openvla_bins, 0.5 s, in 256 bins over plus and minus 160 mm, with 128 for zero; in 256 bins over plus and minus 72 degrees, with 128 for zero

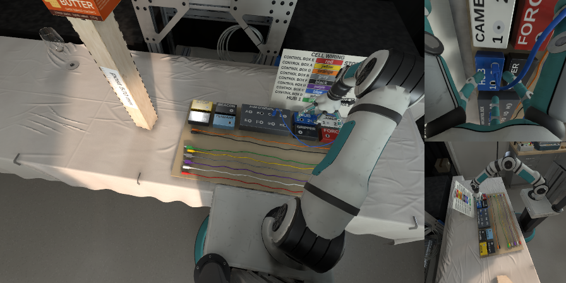R 514 -120 953, -3 50 86, -85 44 -29, 135, tips 0 -118 127, 110 -36 130, 13 19 147, -51 70 147, -29 -10 149. Base. Camera 870, 0 -47 -88

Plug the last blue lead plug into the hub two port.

128 126 122 132 130 127 218 128 128 128 128 128 128 128 128 128 128 128 128 136 131 126 128 128 128
